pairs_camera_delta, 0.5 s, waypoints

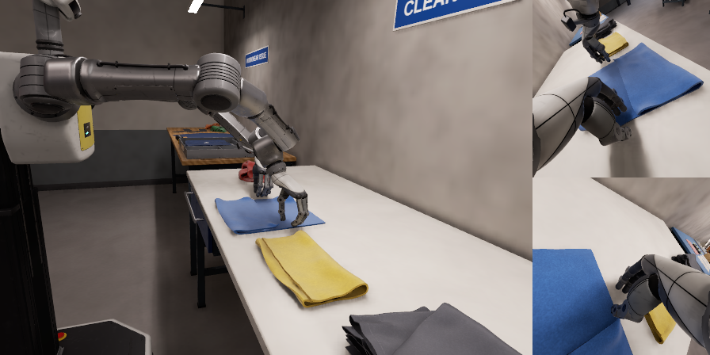R 76 129 1014, -13 97 21, 85 22 -48, 31, tips 15 27 134, 25 74 135, 6 75 135, -11 75 131. L -34 55 1286, -17 97 20, -39 -25 89, 32, tips 15 -27 134, 25 -75 135, 7 -75 135, -11 -75 131. Base. Camera 1227, 3 -97 -24

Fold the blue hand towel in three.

R: position x=+33 y=-58 z=+7 rotation rx=+3.6 ry=-21.0 rz=-10.1 grip=+1 thumb thumb_x=+0 thumb_y=+0 thumb_z=+0 index index_x=+0 index_y=+0 index_z=+0 middle middle_x=+0 middle_y=+0 middle_z=+0 ring ring_x=+0 ring_y=+0 ring_z=+0 | L: position x=+40 y=-51 z=-14 rotation rx=+5.5 ry=-30.5 rz=-11.3 grip=+1 thumb thumb_x=+0 thumb_y=+0 thumb_z=+0 | base forward=+0 left=+0 turn_left=+0.0
